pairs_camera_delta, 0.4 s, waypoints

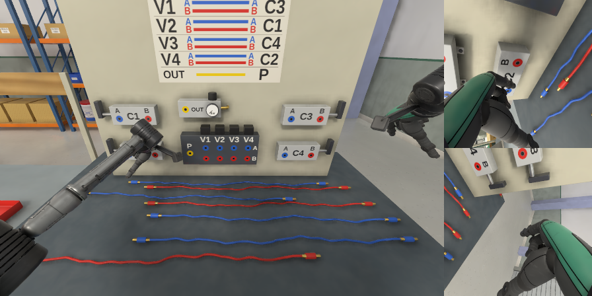R 476 -16 474, 61 70 37, 1 -47 88, 72, tips 15 -12 123, 15 106 124, 6 44 74, -10 40 66, -21 39 60. L -300 58 655, -61 70 38, 0 47 -88, 72, tips 15 12 123, 15 -106 124, 6 -44 74, -10 -40 66, -22 -39 60. Base. Head 0 22. Camera 501, 0 -89 -46

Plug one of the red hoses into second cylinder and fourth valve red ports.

R: position x=+0 y=+0 z=-1 grip=-1 thumb thumb_x=+0 thumb_y=+0 thumb_z=+0 index index_x=+0 index_y=+0 index_z=+0 middle middle_x=+0 middle_y=+0 middle_z=+1 ring ring_x=+0 ring_y=+0 ring_z=+1 little little_x=+0 little_y=-1 little_z=+1 | L: position x=+0 y=+0 z=-1 rotation rx=+0.0 ry=-0.1 rz=-0.1 grip=-1 thumb thumb_x=+0 thumb_y=+0 thumb_z=+0 index index_x=+0 index_y=+0 index_z=+0 middle middle_x=+0 middle_y=+0 middle_z=+1 ring ring_x=+0 ring_y=+0 ring_z=+0 little little_x=+1 little_y=+0 little_z=+0 | base forward=+11 left=+5 turn_left=-0.1
